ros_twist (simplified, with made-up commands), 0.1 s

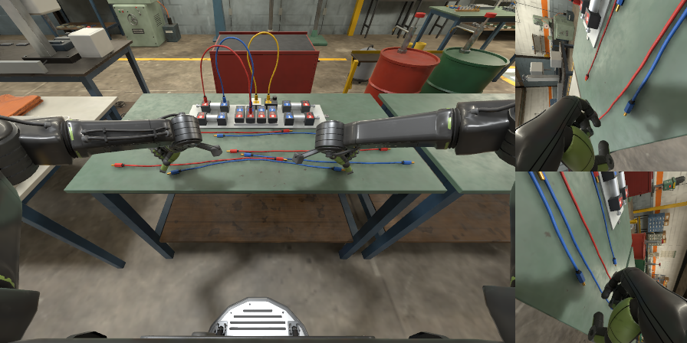R 517 -293 77, -18 -62 -76, 98 -16 -11, 13, tips 18 27 106, 17 66 108, 7 43 75, -10 40 66, -21 39 59. L 512 305 84, -27 59 -76, -95 -31 10, 13, tips 17 -27 106, 18 -67 108, 7 -44 75, -10 -40 66, -21 -39 59. Base. Head 0 49. Camera 102 0 526, 66 0 -75, 0 -100 0

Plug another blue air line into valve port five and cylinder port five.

right_twist: {linear: {x: 0.085, y: -0.005, z: -0.092}, angular: {x: 0.00, y: 0.00, z: -0.05}}
right_gripper: {position: 0.013}
right_thumb: {thumb_x: 0.000, thumb_y: 0.000, thumb_z: 0.000}
right_index: {index_x: 0.000, index_y: 0.000, index_z: 0.000}
right_middle: {middle_x: 0.000, middle_y: 0.000, middle_z: 0.000}
right_ring: {ring_x: 0.000, ring_y: 0.000, ring_z: 0.000}
right_little: {little_x: 0.000, little_y: 0.000, little_z: 0.000}
left_twist: {linear: {x: 0.000, y: 0.000, z: 0.000}, angular: {x: 0.00, y: 0.00, z: 0.00}}
left_gripper: {position: 0.013}
left_thumb: {thumb_x: 0.000, thumb_y: 0.000, thumb_z: 0.000}
left_index: {index_x: 0.000, index_y: 0.000, index_z: 0.000}
left_middle: {middle_x: 0.000, middle_y: 0.000, middle_z: 0.000}
left_ring: {ring_x: 0.000, ring_y: 0.000, ring_z: 0.000}
left_little: {little_x: 0.000, little_y: 0.000, little_z: 0.000}
cmd_vel: {linear: {x: 0.000, y: 0.000}, angular: {z: 0.00}}
head: {pan: 0.00, tilt: 0.00}
